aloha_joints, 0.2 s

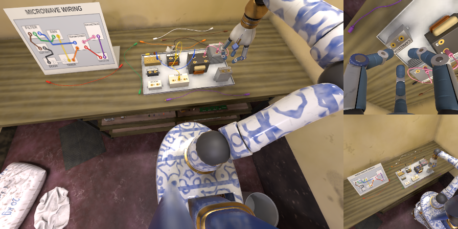R joints -97 -50 -84 96 -49 89 -5, 452 -185 1009, 2 0 -100, 94 35 2, 30, tips 0 -23 146, 20 12 147, -20 11 146. Torso joints 454. Base. Head -7 66. Camera -1 144 1455, 41 -5 -91, -12 -99 0
[-1.701, -0.866, -1.472, 1.678, -0.863, 1.560, -0.084, 0.21, 0.000, -0.023, 0.146, 0.020, 0.012, 0.147, -0.020, 0.011, 0.146, 0.454, 0.000, 0.000, 0.000, -0.120, 1.149]

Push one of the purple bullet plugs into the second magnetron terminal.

[-1.593, -0.949, -1.414, 1.766, -0.931, 1.570, -0.385, 0.21, 0.000, -0.023, 0.147, 0.020, 0.011, 0.147, -0.020, 0.011, 0.146, 0.454, 0.000, 0.000, 0.000, -0.120, 1.149]
